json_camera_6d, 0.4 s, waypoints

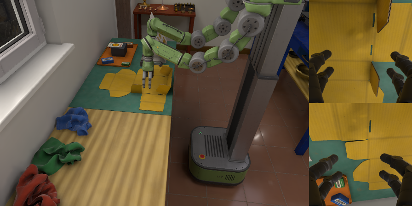R -64 -310 1629, -25 80 55, -11 54 -84, 77, tips 18 -49 146, 18 44 145, -18 45 145, -18 -45 145. L -40 -142 1462, -2 78 62, -11 61 -78, 111, tips 19 64 147, 18 -63 147, -18 -63 147, -18 63 147. Base. Camera 877, 2 -78 -62
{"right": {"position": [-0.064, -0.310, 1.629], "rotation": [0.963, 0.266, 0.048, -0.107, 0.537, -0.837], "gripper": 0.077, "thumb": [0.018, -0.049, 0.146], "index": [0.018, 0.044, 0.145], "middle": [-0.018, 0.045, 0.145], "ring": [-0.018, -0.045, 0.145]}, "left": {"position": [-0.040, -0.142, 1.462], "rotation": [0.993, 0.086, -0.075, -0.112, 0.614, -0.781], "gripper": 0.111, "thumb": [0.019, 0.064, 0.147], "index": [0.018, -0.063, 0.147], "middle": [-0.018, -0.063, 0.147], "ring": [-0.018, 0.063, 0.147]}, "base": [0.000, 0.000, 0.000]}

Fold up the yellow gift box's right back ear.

{"right": {"position": [-0.084, -0.304, 1.653], "rotation": [0.960, 0.275, 0.050, -0.109, 0.534, -0.838], "gripper": 0.054, "thumb": [0.018, -0.037, 0.137], "index": [0.018, 0.032, 0.131], "middle": [-0.018, 0.033, 0.132], "ring": [-0.018, -0.033, 0.132]}, "left": {"position": [-0.041, -0.111, 1.487], "rotation": [0.991, 0.124, -0.045, -0.112, 0.614, -0.782], "gripper": 0.126, "thumb": [0.019, 0.073, 0.147], "index": [0.018, -0.072, 0.147], "middle": [-0.018, -0.072, 0.147], "ring": [-0.018, 0.072, 0.147]}, "base": [0.000, 0.000, 0.000]}
